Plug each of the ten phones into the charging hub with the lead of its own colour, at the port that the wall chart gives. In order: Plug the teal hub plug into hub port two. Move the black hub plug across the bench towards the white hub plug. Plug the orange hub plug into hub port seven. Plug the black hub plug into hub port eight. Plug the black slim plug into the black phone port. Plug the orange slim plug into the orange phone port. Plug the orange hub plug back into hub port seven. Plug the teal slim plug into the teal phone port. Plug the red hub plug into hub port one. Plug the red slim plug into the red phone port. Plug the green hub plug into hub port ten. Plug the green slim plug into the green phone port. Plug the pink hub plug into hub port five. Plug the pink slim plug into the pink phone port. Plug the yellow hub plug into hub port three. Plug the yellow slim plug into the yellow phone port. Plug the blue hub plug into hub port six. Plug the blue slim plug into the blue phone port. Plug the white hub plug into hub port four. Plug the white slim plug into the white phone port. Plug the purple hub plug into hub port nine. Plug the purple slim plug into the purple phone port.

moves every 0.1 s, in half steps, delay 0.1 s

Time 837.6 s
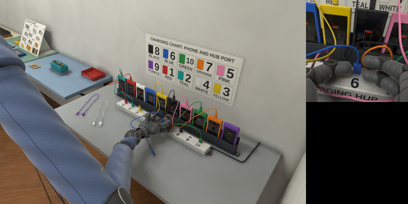C533 R518693498556521580583496444019t500479659i515520660m485521660e476631330

hold
Rt500499500
Rm500499500
Rm500499500
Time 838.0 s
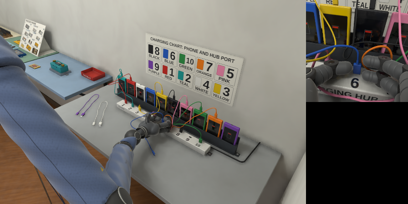C533 R518693498556521580583496444018t500479659i515520660m485520660e476631330

Rt500501500i500499500m500498500
R492492489t500502498i500498499m500498499
R487486474t500504498i500497499m500497499
R500474450497494498500i500497499
R525462427491486495500e541404431
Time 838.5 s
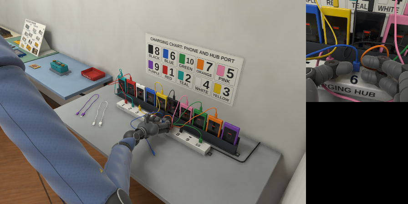C533 R516692495555521580583496444014t500482658i515518660m485518660e476630327

R545460427485468490500t500498501i500501500m500501500e553372424
R554468443482450483500i500502501m500501501
R543478464485456485500t500498501
R520488484490476492500
